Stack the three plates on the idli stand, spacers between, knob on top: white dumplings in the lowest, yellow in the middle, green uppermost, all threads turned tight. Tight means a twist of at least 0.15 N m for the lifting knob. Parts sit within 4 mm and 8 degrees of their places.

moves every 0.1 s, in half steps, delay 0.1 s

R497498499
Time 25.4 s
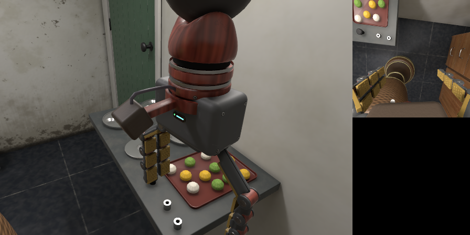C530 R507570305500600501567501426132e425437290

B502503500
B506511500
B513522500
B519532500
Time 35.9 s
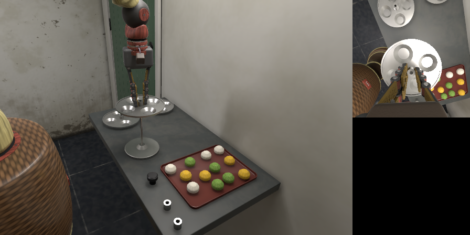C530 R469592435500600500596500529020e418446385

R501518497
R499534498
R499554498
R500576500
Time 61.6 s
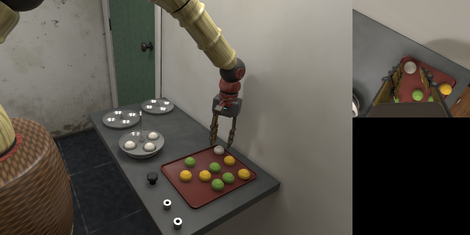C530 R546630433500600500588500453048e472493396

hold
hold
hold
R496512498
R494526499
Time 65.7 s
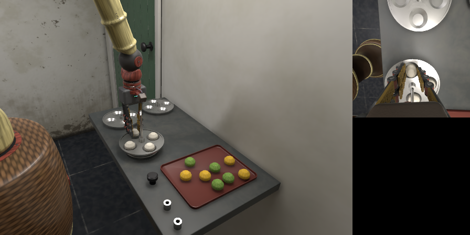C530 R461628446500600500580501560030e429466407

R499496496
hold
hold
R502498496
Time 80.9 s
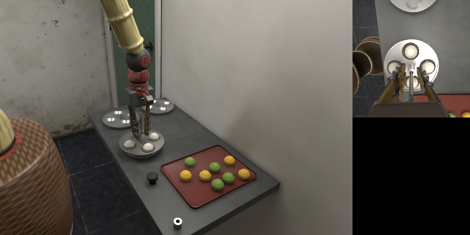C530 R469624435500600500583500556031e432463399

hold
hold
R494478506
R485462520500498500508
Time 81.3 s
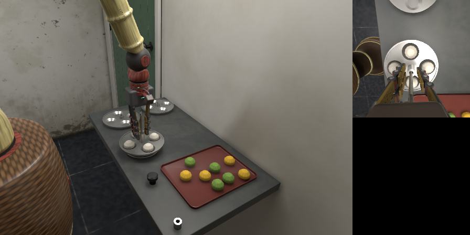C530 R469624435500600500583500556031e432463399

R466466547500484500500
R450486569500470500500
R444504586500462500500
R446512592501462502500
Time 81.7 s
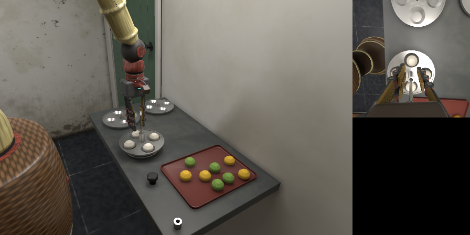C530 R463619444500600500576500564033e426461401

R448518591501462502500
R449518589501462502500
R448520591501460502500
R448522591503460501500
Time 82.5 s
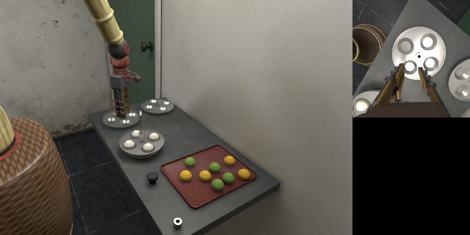C530 R441628483501600499531500595039e417473425

R485504524503476501500
Re503506519
hold
hold
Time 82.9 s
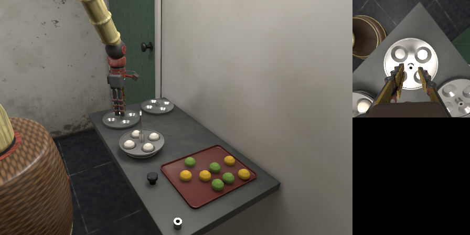C530 R437630490500600500513500599039e415476429

R497512499
R493524500
R493528497
R498518497501500502474
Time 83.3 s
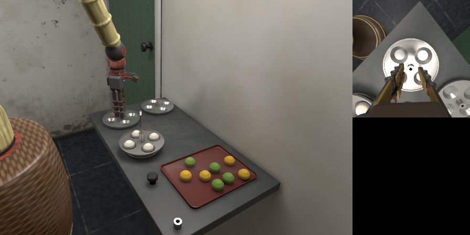C530 R437634490500600500513500599039e415479432

R499510496
hold
hold
hold
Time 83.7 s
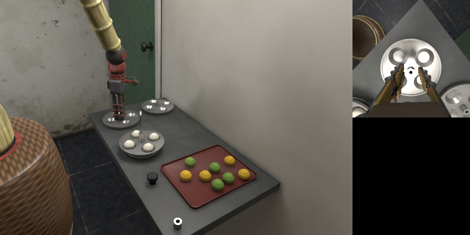C530 R437636490500600500513500599038e416480432

hold
hold
hold
hold
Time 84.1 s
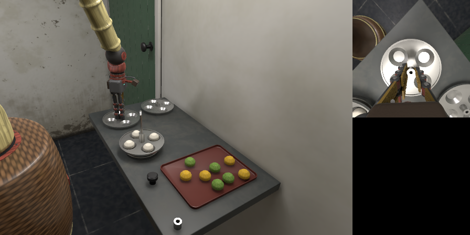C530 R436636490500600500513500599020e416480432

R501472497
R503446493
R512418482500500500490
R520406462
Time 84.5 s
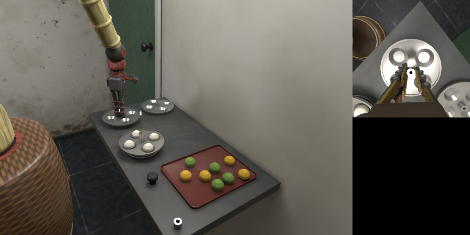C530 R437630489500600500513500599020e415474428

R529400449
R535404441
R538408438499498498500
R540408437
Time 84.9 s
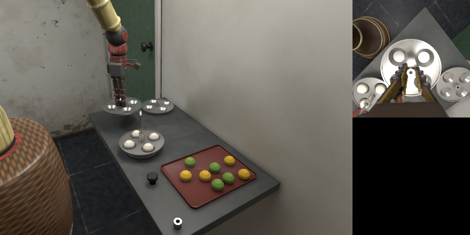C530 R442613480499600501513499599020e414463417

R538410438
R535414441
R529428449
R522446461
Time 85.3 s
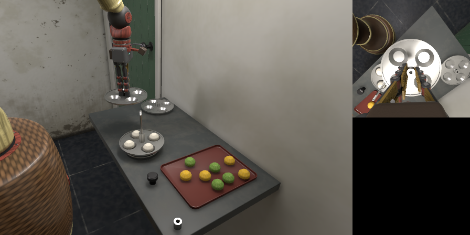C530 R450595468500600501513499599020e413451401

R512470478498498501500
hold
R502496499
hold
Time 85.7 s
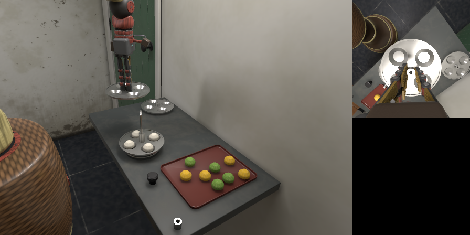C530 R453588463499600500512500599020e412448396

R503494493
R510494476
R523496458
R535498441
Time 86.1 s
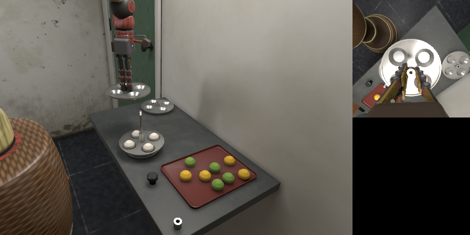C530 R453588462500600500512500599020e412448395

R540498430
R540500427
R540500430
R536502435
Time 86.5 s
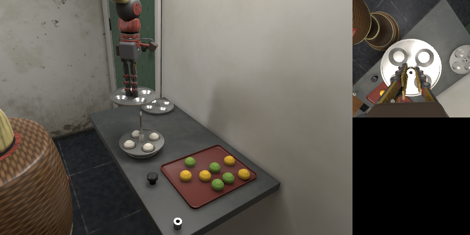C530 R462589447499600501512499599020e415446387

R533502442
R524504457
R516506470
R506512484
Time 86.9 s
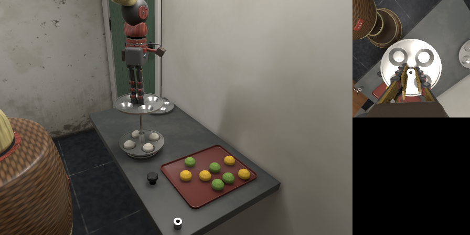C530 R469590437499600501512499599020e417445384

R503514493
R499516498
R499518498
R499532498
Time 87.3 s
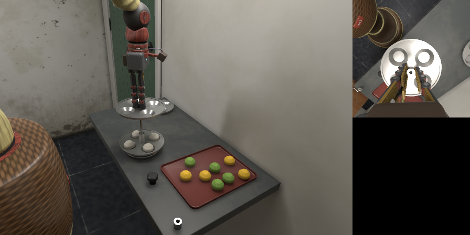C530 R469593436500600500512500599020e418447385

R499550498
R500566500
R500574500
R500570500
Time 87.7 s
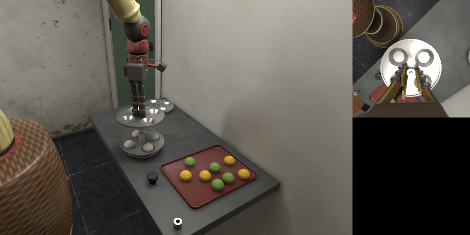C530 R469603435500600500512500599020e423451390

R498558501
R498536501
R498516501502500499514
hold
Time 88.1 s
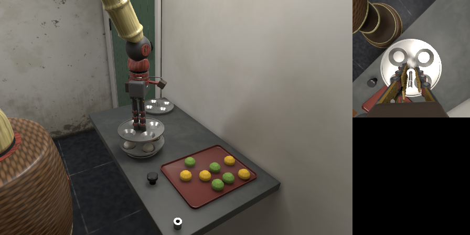C530 R469617435500600500512500599020e429459396

hold
hold
hold
hold
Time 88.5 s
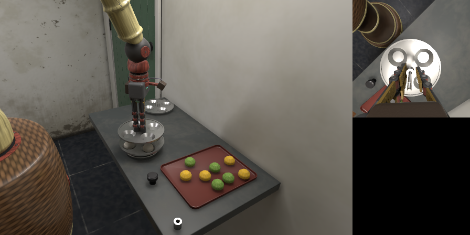C530 R469617436500600500512500599032e429459396

hold
hold
hold
R508480494500516500500
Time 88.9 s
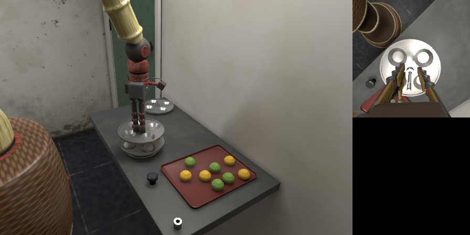C530 R469617436500600500512500599034e429458396

R521466491500530500514
R547468483500538500500
R569484473500538500500
R585498465500538500500
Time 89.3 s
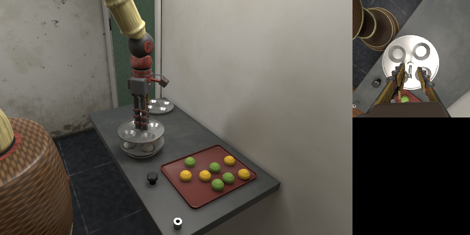C530 R476612434500600500532500595034e432457392

R587508461500538500500
R584514453500538500500
R580514447499538498500
R576512442499538498500
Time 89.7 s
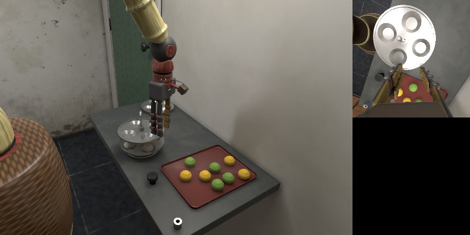C530 R491614427499600501554500584048e440460390

R575512440499538498500
R574512438499538498500
R571514438499538498500
R570516436499538498500
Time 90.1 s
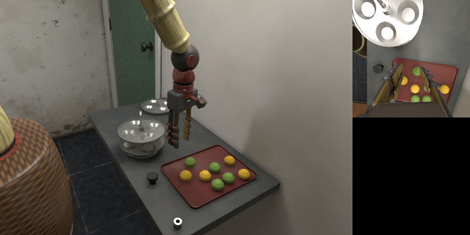C530 R508617414499600500575501566048e450465385

R567522438499538498500
R563528443499536498500
R555534449499536498500
R537536466498538497500
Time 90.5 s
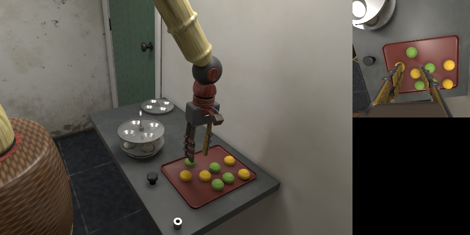C530 R522622402499600501590501544048e460472379

R519534482498536497500
R504520495499522498500
R499504498
R497496499
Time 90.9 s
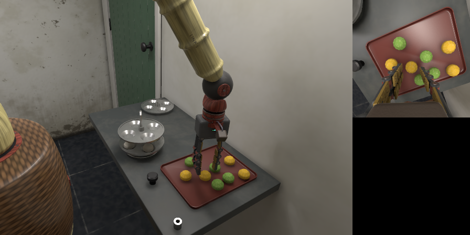C530 R528630396499600500598501521048e465478377

hold
hold
hold
R497496502
R495496503
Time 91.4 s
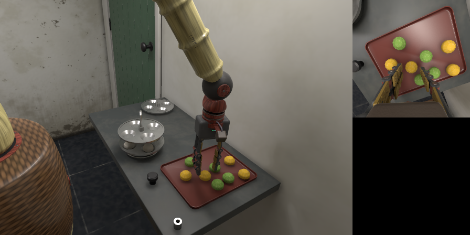C530 R528630396499600500598501521048e465478377

hold
hold
hold
R499512498500510500500
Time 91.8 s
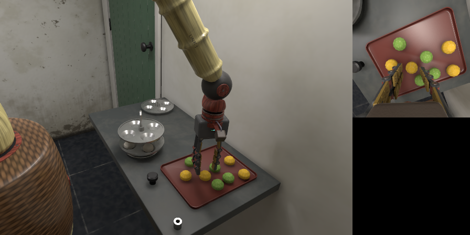C530 R528630397499600500598501521048e465478377

R501528497500518500500
R499530498500514500500
R500520500501506497481
R497508499
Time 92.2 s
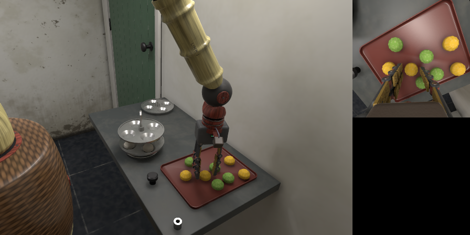C530 R528636396499600500599501513048e468481378

R496502501
R497498499500500500500
hold
hold
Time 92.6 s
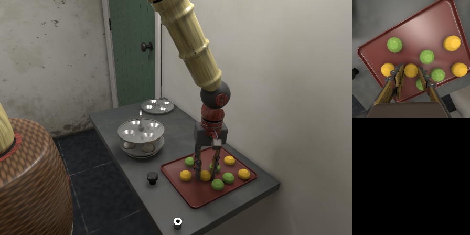C530 R528636396500600500599500512037e468482378

hold
hold
hold
hold
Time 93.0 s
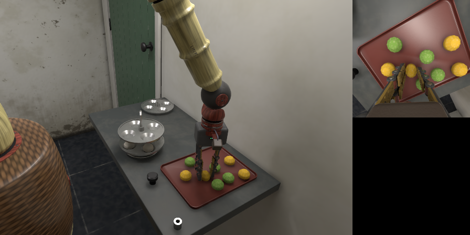C530 R528636396500600500599500512031e468482378

R496472501
R491450504500500500497
R465438519
R431444534500504500500
